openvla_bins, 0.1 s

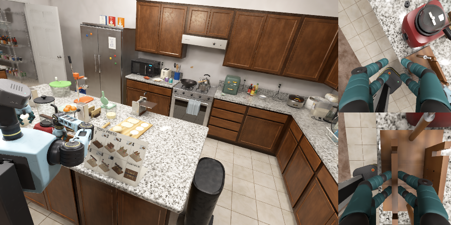R -814 218 1323, -29 84 46, 32 -37 87, 5, tips 19 -10 130, 19 11 130, -19 11 130, -19 -10 130. L -981 56 1218, -29 77 57, 73 -21 65, 25, tips 19 20 131, 19 -21 131, -19 -20 131, -19 20 131. Base. Camera 964, 12 -90 -43

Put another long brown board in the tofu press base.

127 128 128 128 128 128 0 128 128 128 128 128 128 128 128 128 128 128 128 128 128 128 128 128 128 56 128 128 128 128 128 128 128 128 128 128 128 128 128 128 128
